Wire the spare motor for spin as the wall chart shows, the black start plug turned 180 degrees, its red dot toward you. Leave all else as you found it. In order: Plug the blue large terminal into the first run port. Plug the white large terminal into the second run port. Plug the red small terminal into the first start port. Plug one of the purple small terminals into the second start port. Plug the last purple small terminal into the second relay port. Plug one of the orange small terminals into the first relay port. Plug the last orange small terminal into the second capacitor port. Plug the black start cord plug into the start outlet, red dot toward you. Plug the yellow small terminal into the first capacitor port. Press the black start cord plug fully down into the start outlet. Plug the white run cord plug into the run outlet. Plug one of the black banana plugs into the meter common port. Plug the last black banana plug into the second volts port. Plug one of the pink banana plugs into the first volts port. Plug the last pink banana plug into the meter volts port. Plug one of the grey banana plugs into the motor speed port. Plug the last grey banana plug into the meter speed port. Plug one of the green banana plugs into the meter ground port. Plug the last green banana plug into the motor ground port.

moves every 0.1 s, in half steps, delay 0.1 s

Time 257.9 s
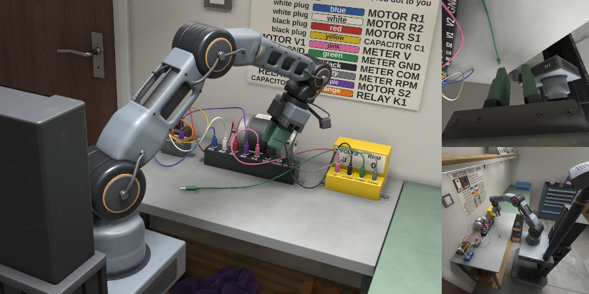C524 R531639560451586485531501405022e494570516

R385558517489548559500
R394574515495544553500
R407580511499536541500
R431572507501522525500
R453558505501510511500
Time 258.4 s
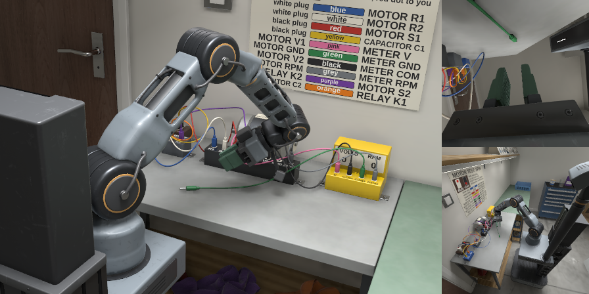C524 R503657563416554506493500400022e496574519

R476532504
hold
R500502500
hold
R496502501
R477508502500502500500
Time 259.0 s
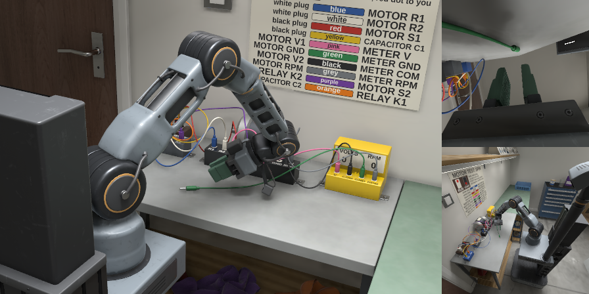C524 R500661564416553507491500400022e496575521

R455514504500504500500
R443518504500504500500
R447522503500504500500
R464526502500504500500
R483528501
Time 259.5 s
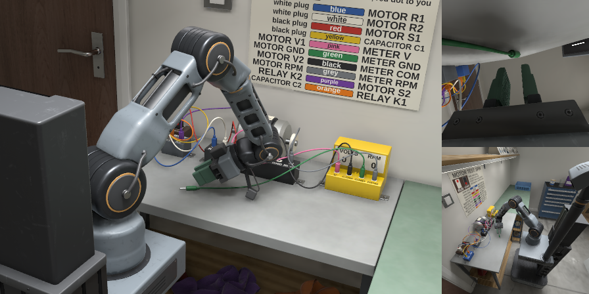C524 R489665564416553510489500401022e492573522

R496526501
R500518500
R500510500
hold
hold
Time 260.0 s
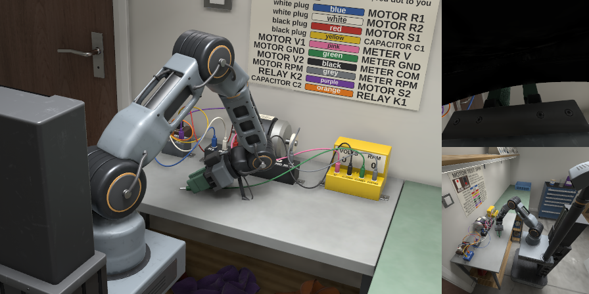C524 R487670565416553511487500401022e493575524

R500504500500500500479
hold
hold
hold
hold
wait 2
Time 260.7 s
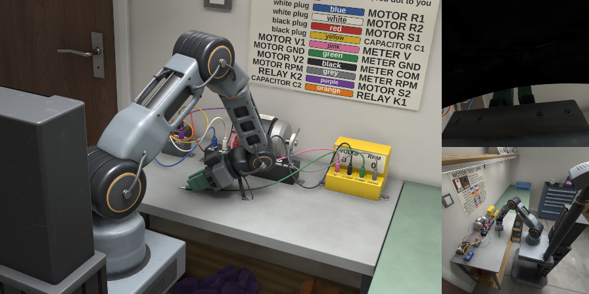C524 R487670564415552511487500401011e493576524

hold
R510472503501498496500
R520434502500494492500
R532402503499486481500
R541388510498474470500
R551388517500464456500
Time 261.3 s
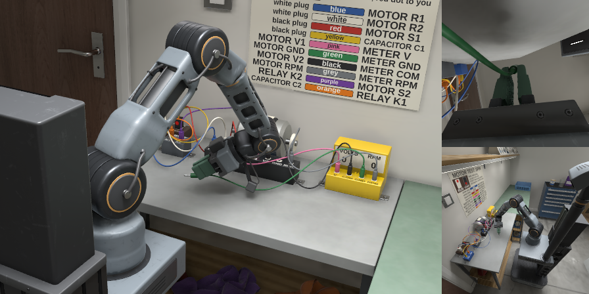C524 R492655565421561504495501400011e486566518

R557400519503456447500
R563428518509452440500
R565458519515450440500
R569484520521450442500
R572502519527450441500
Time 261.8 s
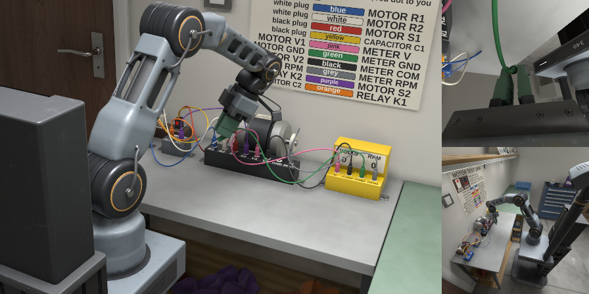C524 R506636569458590486532500405011e478560515

R576510520534450445500
R576512520538448448500
R577512522543448452500
R577512522546450455500
R572514523546456463500
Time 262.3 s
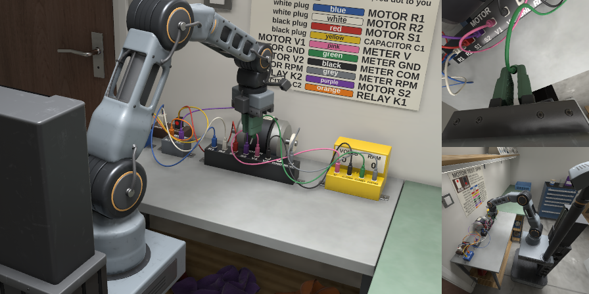C524 R526637575508599510572501431011e473555509

R564522523541462472500
R552542523531472480500
R540558522520482487500
R526564520512490493500
R515558515
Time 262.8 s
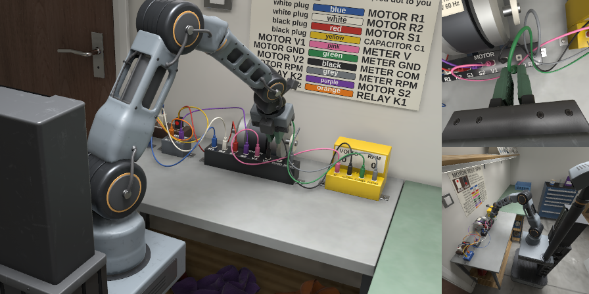C524 R541645582521587545590500457011e479557509

R506536508
R501514502
hold
hold
R500504500
